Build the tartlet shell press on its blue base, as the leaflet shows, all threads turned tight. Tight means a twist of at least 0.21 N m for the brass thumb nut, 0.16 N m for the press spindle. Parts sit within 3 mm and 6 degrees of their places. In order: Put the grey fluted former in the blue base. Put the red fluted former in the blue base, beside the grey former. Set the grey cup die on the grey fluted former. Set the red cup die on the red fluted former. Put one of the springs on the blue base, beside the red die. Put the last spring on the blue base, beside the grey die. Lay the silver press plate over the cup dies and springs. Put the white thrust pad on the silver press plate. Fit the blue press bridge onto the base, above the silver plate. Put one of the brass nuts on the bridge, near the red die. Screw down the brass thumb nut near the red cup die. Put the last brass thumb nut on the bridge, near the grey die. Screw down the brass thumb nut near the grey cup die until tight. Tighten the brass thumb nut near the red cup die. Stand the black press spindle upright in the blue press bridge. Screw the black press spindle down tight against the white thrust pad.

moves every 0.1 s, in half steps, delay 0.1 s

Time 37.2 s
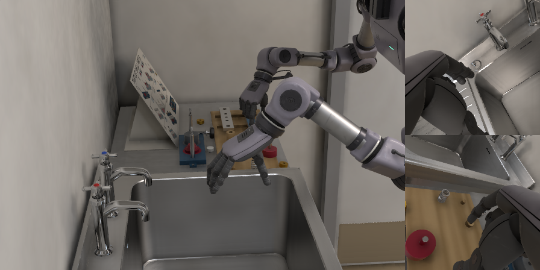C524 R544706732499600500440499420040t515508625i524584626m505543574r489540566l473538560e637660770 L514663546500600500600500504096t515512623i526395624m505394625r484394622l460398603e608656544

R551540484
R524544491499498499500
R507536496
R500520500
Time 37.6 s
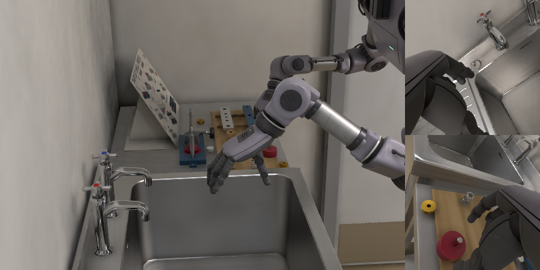C524 R551714730499600498442498419040t515508625i524584626m505543574r489540566l473538560e643662766 L514662546500600500600500504096t515512623i526395624m505394625r484394622l460398603e608656544

hold
hold
hold
R496512496
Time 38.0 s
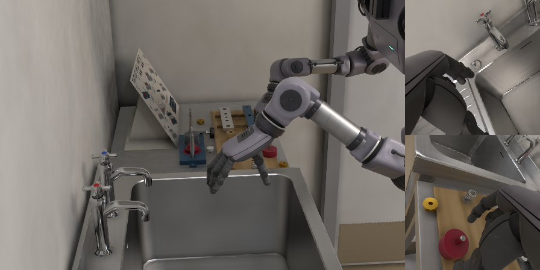C524 R551715730500600498442498419040t515508625i524584626m505543574r489540566l473538560e643662765 L514663546500600500600500504096t515512623i526395624m505394625r484394622l460398603e608656544

R490526493501500501500
R489538491
R492544491
R494540494
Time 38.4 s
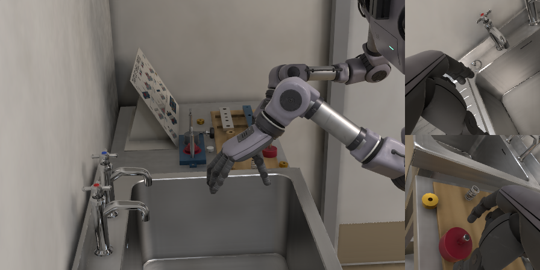C524 R550723729499600499442499419040t515508625i524584626m505543574r489540566l473538560e642669756 L514663546500600500600500504096t515512623i526395624m505394625r484394622l460398603e608656544

R497530497
R500518500
hold
hold
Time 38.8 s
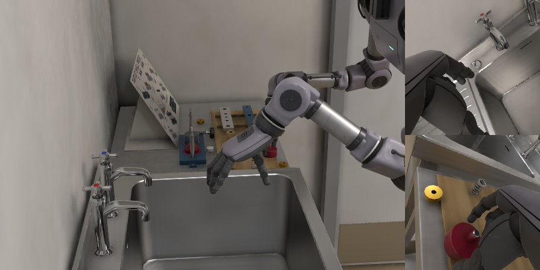C524 R549727728499600499442499419040t515508625i524584626m505543574r489540566l473538560e642671753 L514663546500600500600500504096t515512623i526395624m505394625r484394622l460398603e608656544

hold
Rt500501500i500497500
Rt500503500i499495500
hold
Ri499495500
Rt500502500i499495500
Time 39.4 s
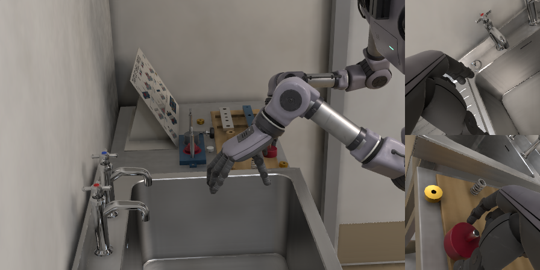C524 R549727728499600499442499419036t515511625i523580626m505543574r489540566l473538560e642671753 L514663546500600500600500504096t515512623i526395624m505394625r484394622l460398603e608656544

Rt500503500i499495500
Rt500503500i499495500
Rt500504500i500499500
Ri500494499m500500499
Rt501510499i499489498m500500497r500500497l500500497
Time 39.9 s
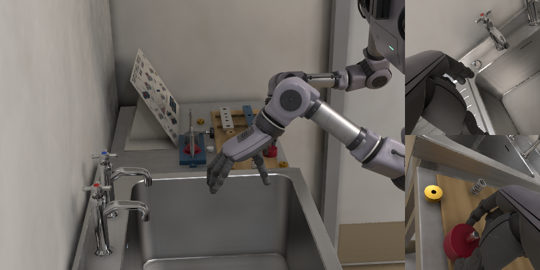C524 R549727728499600499442499419032t515513625i523575626m505543574r489540566l473538560e642671753 L514663546500600500600500504096t515512623i526395624m505394625r484394622l460398603e608656544

Rt501515498i498483496
Ri499485497m500500497r500500497
Rt502517497i499483496m500500497r500500497l500500498
Rm500500497l500500498
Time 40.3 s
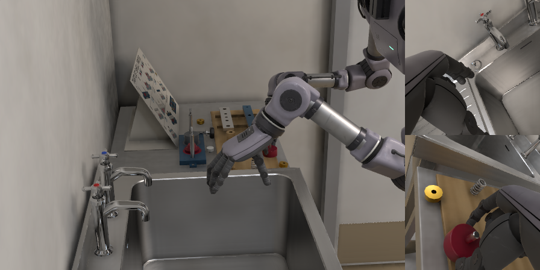C524 R549727728499600499442499419030t514514624i523574626m505544570r489540562l473538556e642671753 L514663546500600500600500504096t515512623i526395624m505394625r484394622l460398603e608656544

Rt503517498m500500497r500500497l500500498
hold
Rm500500497r500501497l500501498
R500490500
R500474500m500500497r500501498l500501498
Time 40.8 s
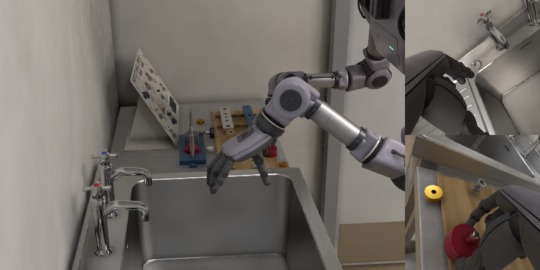C524 R549727728499600499442499419030t514514624i523574626m505544566r488541558l473538554e642671753 L514663546500600500600500504096t515512623i526395624m505394625r484394622l460398603e608656544

R486458503
R459448506m500501498r500501499l500501498
R429448507
R411454508
